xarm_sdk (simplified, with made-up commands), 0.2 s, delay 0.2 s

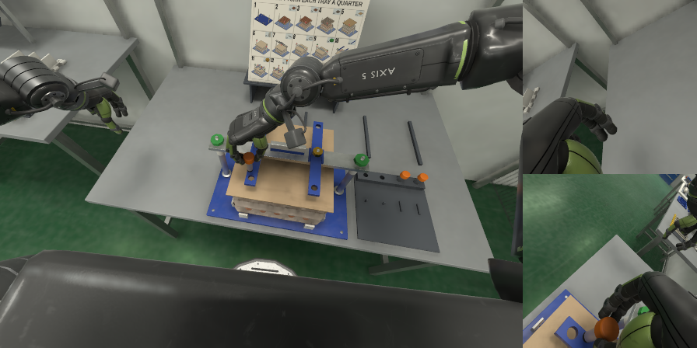R 374 69 1000, 0 -2 -100, -10 99 -2, 20, tips 15 28 124, 24 63 125, 7 64 125, -10 42 56, -21 42 51. L 464 445 996, 1 1 -100, -94 -33 -1, 51, tips 15 -14 124, 24 -80 125, 6 -80 125, -10 -40 66, -21 -39 60. Base. Camera 90 10 1413, 50 5 -86, 10 -99 0
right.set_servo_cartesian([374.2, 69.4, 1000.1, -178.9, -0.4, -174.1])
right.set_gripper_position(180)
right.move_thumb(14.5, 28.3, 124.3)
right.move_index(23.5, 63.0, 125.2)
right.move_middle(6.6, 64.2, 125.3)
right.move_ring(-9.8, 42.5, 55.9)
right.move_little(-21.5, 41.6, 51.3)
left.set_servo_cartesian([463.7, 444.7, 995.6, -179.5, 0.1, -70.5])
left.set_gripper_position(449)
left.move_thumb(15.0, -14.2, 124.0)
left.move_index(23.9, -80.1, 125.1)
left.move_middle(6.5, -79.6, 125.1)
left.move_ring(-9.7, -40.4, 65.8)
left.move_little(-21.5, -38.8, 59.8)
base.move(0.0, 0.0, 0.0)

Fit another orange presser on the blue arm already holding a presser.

right.set_servo_cartesian([360.9, 65.6, 1002.5, -178.4, 0.6, -174.1])
right.set_gripper_position(47)
right.move_thumb(14.6, 38.4, 121.6)
right.move_index(22.6, 60.1, 124.2)
right.move_middle(5.6, 57.3, 122.4)
right.move_ring(-9.9, 42.8, 55.7)
right.move_little(-20.8, 41.5, 51.0)
left.set_servo_cartesian([463.6, 444.8, 995.4, -179.6, 0.1, -70.5])
left.move_thumb(15.0, -14.0, 124.0)
left.move_index(23.9, -80.2, 125.1)
left.move_middle(6.4, -79.7, 125.1)
left.move_ring(-9.7, -40.4, 65.9)
left.move_little(-21.2, -38.8, 59.4)
base.move(0.1, 0.1, 0.0)
